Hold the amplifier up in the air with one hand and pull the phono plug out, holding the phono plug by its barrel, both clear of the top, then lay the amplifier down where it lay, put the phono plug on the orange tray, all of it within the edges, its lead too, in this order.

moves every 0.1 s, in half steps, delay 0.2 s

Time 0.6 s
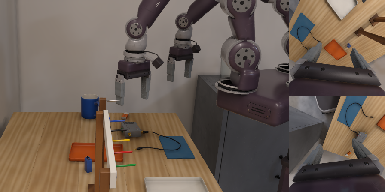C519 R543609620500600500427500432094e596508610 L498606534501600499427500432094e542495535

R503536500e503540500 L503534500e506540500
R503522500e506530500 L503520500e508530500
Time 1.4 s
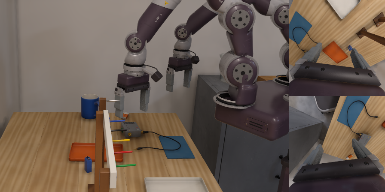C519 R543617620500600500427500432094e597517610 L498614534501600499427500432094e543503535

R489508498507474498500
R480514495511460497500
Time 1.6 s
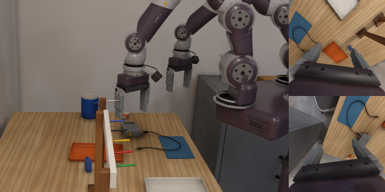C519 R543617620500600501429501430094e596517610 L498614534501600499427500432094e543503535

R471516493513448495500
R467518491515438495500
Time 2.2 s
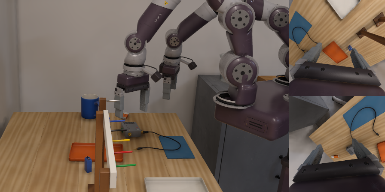C519 R533623618502599517482517403094e587525604 L498614534501600499427500432094e543503535

R461520492517432497500
R461520492518432495500
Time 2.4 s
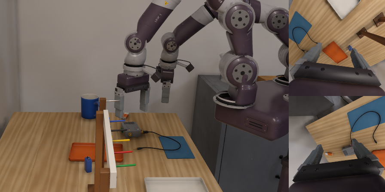C519 R528626617499597522507522403094e585528602 L498614534501600499427500432094e543503535

R460520490517432494500
R460520490517434491500
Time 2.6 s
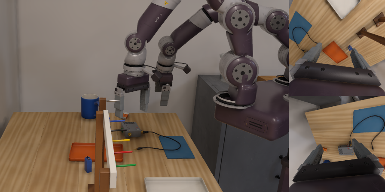C519 R524628617495596528531528409094e583531600 L498614534501600499427500432094e543503535

R461520489514434488500
R463520490514434485500
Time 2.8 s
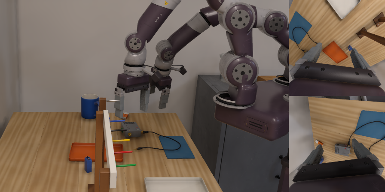C519 R519630615491595531553531421094e581535598 L498614534501600499427500432094e543503535

R463520490515434484500
R463518490516434482500
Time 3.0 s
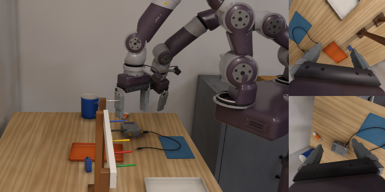C519 R515632614489594533572531438094e578539597 L498614534501600499427500432094e543503535

R463518490515436481500
R466520490513436483500
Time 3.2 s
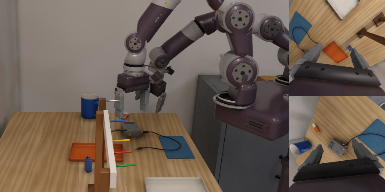C519 R511635613487592536587528459094e576543595 L498614534501600499427500432094e543503535

R466522490513436483500
R466524493512440484500
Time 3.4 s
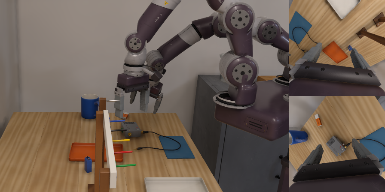C519 R507637612485592537596523482094e574547594 L498614534501600499427500432094e543503535

R467530497511448485500
R473536505508462491500
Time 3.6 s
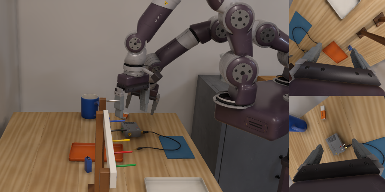C519 R503640611483591538598517505094e572552594 L498614534501600499427500432094e543503535

R479538511505476494500
R489532512503488500500
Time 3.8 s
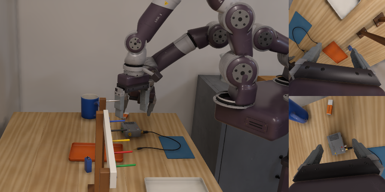C519 R501642611482591538598512517094e572554594 L498614534501600499427500432094e543503535

R496522510501496501500
R500510506
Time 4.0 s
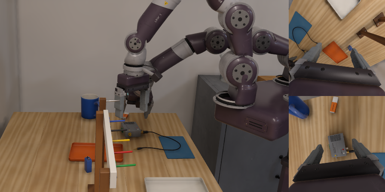C519 R498647613480590538596510525094e570562594 L498614534501600499427500432094e543503535

hold
hold
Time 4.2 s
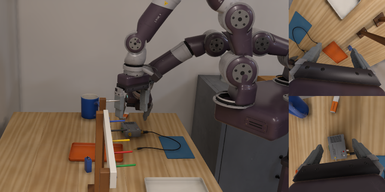C519 R498649613480590539596510526094e570563595 L498614534501600499427500432094e543503535

hold
hold
R503496500
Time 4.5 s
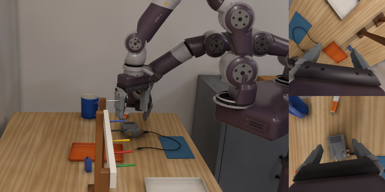C519 R498649613480590539596511525094e570563595 L498614534501600499427500432094e543503535

R503494500
hold
hold
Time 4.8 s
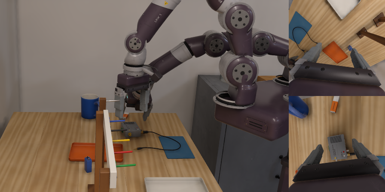C519 R498649613480590539596511525094e570563595 L498614534501600499427500432094e543503535

hold
R502506504
R499516507500500500495
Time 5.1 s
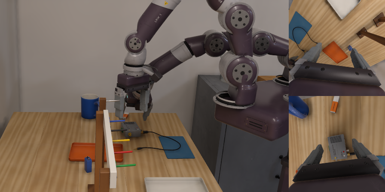C519 R498649613480590539596511525094e570563595 L498614534501600499427500432094e543503535

R498526511
R495534514500500500495
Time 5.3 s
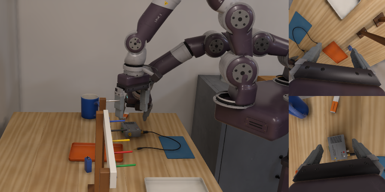C519 R497650614480590539596510525090e570565595 L498614534501600499427500432094e543503535

R494538516
R494534516
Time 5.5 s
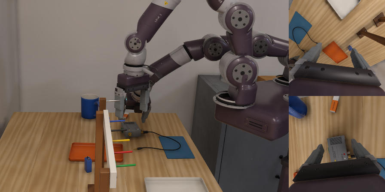C519 R497654615480590539596510525085e569569596 L498614534501600499427500432094e543503535

R496524510
R499516507
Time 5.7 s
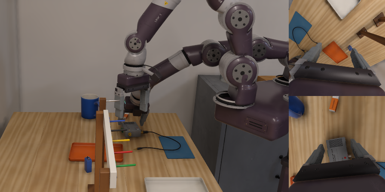C519 R496658617481590539596510525085e569575597 L498614534501600499427500432094e543503535

R500506503
hold
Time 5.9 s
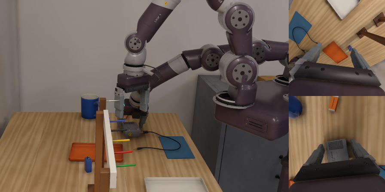C519 R495660618480590539596510525085e569578597 L498614534501600499427500432094e543503535

hold
R503498500499500501460
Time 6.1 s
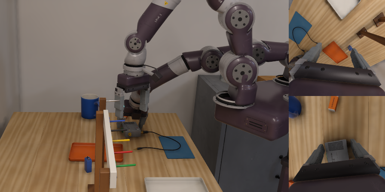C519 R495660618480590539596510525085e569579597 L498614534501600499427500432094e543503535

R503498500499500501460
R503498500500500500460
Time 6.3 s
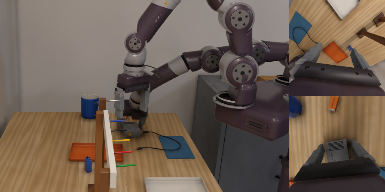C519 R495660618480590538596511525076e569578597 L498614534501600499427500432094e543503535

R503498500500500500490
R503498500500500500490
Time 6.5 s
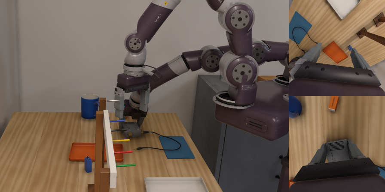C519 R495660618480590538596511525066e569578597 L498614534501600499427500432094e543503535

R503498500501500501490
hold
R503498500500500500500
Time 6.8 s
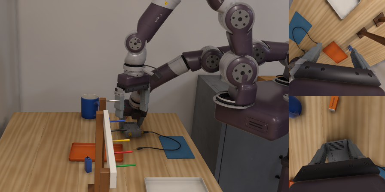C519 R495660618480590538596511525066e569579597 L498614534501600499427500432094e543503535

hold
hold
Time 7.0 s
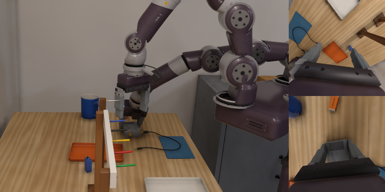C519 R495660618480590539596511525066e569578597 L498614534501600499427500432094e543503535

hold
R503484500
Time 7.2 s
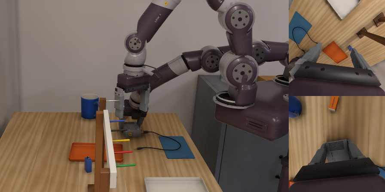C519 R495660618480590538596511525066e569578597 L498614534501600499427500432094e543503535

R503466500
R503448500
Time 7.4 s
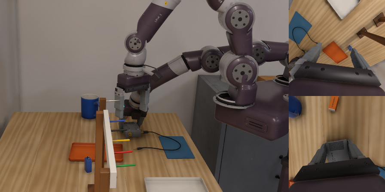C519 R495660618480590538596511525066e569577597 L498614534501600499427500432094e543503535

R507436501500504500500
R513436504497508500500
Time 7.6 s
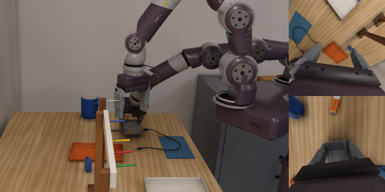C519 R495655618480590538596511526066e569572597 L498614534501600499427500432094e543503535

R519442506492514500500 L504498504501500501497
R527458512489522500500 L511498518507498501500
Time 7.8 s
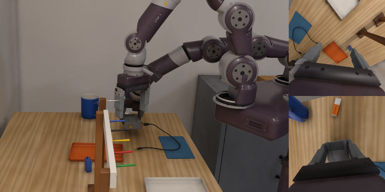C519 R495650618480590539596511524066e569569597 L498614534501600499427500432094e543503535

R533470517486528501500 L520500537514496499491
R537480518486532501500 L531500558523494499500
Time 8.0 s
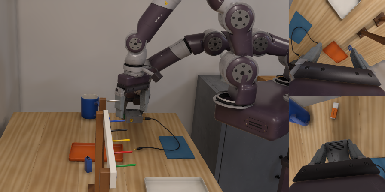C519 R498644619482592536598513516066e570560599 L499614536501600502427501432091e544503535

R539484517483534501500 L535500576528492499492
R540484518483534501500 L543500589534490499500
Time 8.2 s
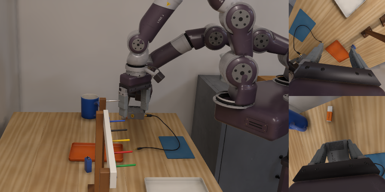C519 R501642621486593533599514504066e571556601 L502614542501600509429507430083e545502536

R540484518483534501500 L546500597537490499491
R540484518483536501500 L548500599540490499500
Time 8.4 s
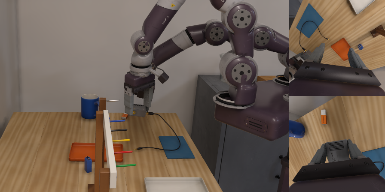C519 R505641623489595529599514491066e572552603 L506614551501598520431515429075e547502537

R539484517482536502500 L548500599540490499492
R539484517482534502500 L545498599540488499500
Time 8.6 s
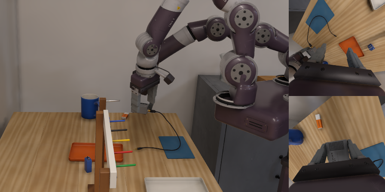C519 R509639625492597524596514477066e573548606 L510615561501595533434525429066e549503538

R539484517483534501500 L545498599540488499493
R539484517483534501500 L545498596540490499500e506520517
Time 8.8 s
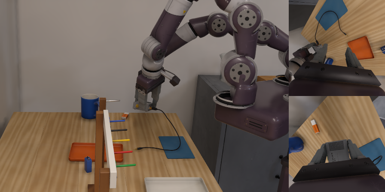C519 R513638627494598519593513464066e575545609 L515615572500589545437535430058e550504540

R536484517485532502500 L543500595538490500495e494522524
R532484516485530502500 L536508588533492500500
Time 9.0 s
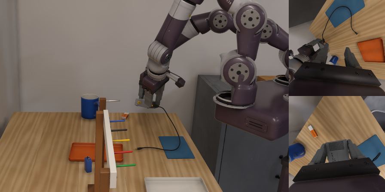C519 R517637629495599513587510452066e577542611 L519615582498583556440544433051e552506542

R529488513486526501500 L527518580525494499500
R522490509492518500500 L517526567517496499500
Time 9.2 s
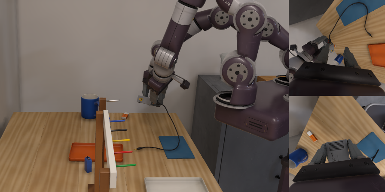C519 R520635630496600508581508442066e579539614 L523616592496576565442552437046e551509545

R514492505494512500500 L509530552510498501500
L504524534
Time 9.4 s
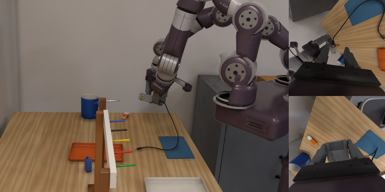C519 R522634631496600505577506436066e580538616 L525619599496572570444556439046e549513548

L504516520
L502506510
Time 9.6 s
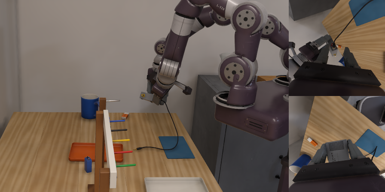C519 R523634632496600504575505434066e580537616 L525622603496570571444557440046e548515550

hold
L503498500
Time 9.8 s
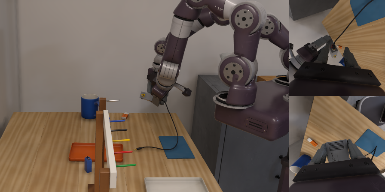C519 R523634632496600504575505434066e580537616 L525623604495570571443557440046e547517552

hold
hold
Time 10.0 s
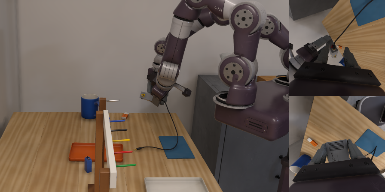C519 R523634632496600504575505434066e580537616 L525623604495570571443557440046e547517552

hold
hold
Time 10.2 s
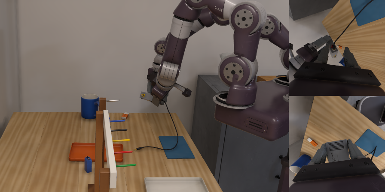C519 R523634632496600504575505434066e580537616 L525623604495570571443557440046e547517552

L504496498
hold
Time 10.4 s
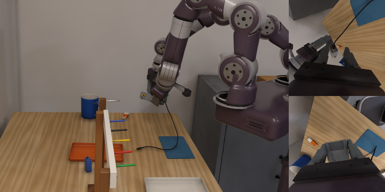C519 R523634632496600504575505434066e580537616 L525623604495570571443557440046e547517552

hold
hold
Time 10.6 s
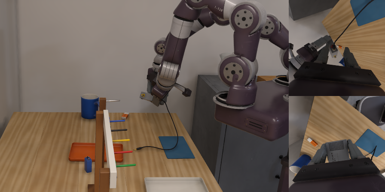C519 R523634632496600504575505434066e580537616 L525623604495570571443557440046e547517552

hold
hold
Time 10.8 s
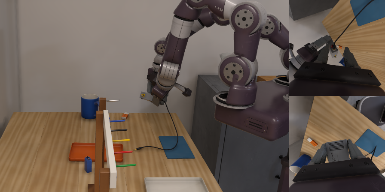C519 R523634632496600504575505434066e580537616 L525623604495570571443557440046e547517552

hold
hold
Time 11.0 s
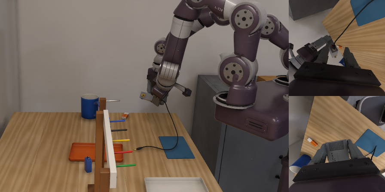C519 R523634632496600504575505434066e580537616 L525623604495570571443557440046e547517552

L505500510498498496500
L505502518497496492492
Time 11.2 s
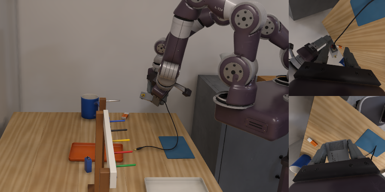C519 R523634632496600504575505434066e580537616 L525623604495570571443557440046e547517552

L505506524497494489500
L505512527498494490488
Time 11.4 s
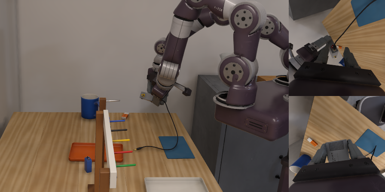C519 R523634632496600504575505434066e580537616 L525623606496571571445558439046e547517553

L504516525497496494500
L502516521499498499497
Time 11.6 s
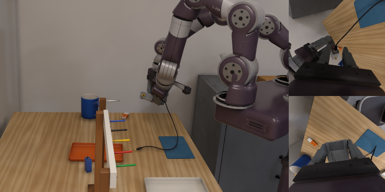C519 R523634632496600504575505434066e580537616 L525625609498572570450559437029e546518556

L503510514500500500500
L503506508
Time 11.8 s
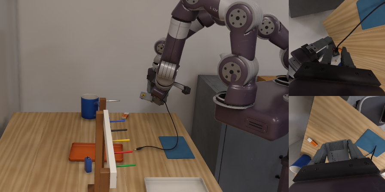C519 R523634632496600504575505434066e580537616 L525627612498572569451559436026e546520558

hold
hold
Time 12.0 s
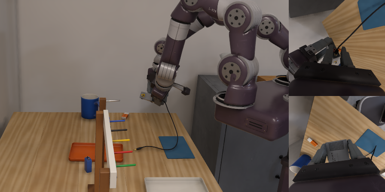C519 R523634632496600504575505434066e580537616 L525628613498572569451559436026e545521559

L503498500
L503498500500500500474
hold
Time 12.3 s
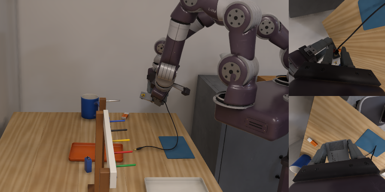C519 R523634632496600504575505434066e580537616 L525628613498572569451559436026e545521559

hold
hold
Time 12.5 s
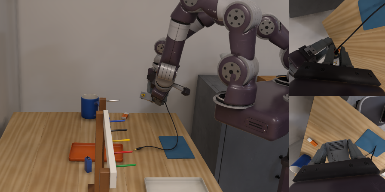C519 R523634632496600504575505434066e580537616 L525628613498572569451559436009e545521559

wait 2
L506498497
L511498494
L515498490
